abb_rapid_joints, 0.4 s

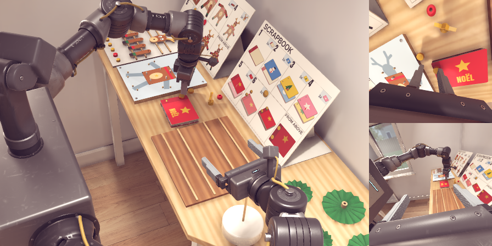R joints 58 42 -25 119 -60 26 -100, 461 -103 320, -3 98 -19, 100 4 3, 110. L joints 103 36 -122 65 -76 11 -101, 617 462 55, 2 16 -99, -63 -77 -14, 34. Torso joints 632. Camera 60 -712 1078, 31 66 -68, 91 -42 1
T_ROB_R: MoveAbsJ [58.5,41.8,-25.4,118.9,-60.4,26.1,-99.8], vmax, fine, tool0;
T_ROB_R: g_MoveTo 110.0;
T_ROB_L: MoveAbsJ [102.5,36.2,-121.9,64.7,-75.6,10.7,-101.3], vmax, fine, tool0;
T_ROB_L: g_MoveTo 34.0;
Set_torso [632.3];

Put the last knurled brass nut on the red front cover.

T_ROB_R: MoveAbsJ [58.6,41.8,-25.4,118.9,-60.4,26.1,-99.7], vmax, fine, tool0;
T_ROB_L: MoveAbsJ [102.6,32.1,-125.2,62.5,-76.2,7.5,-59.8], vmax, fine, tool0;
Set_torso [631.1];
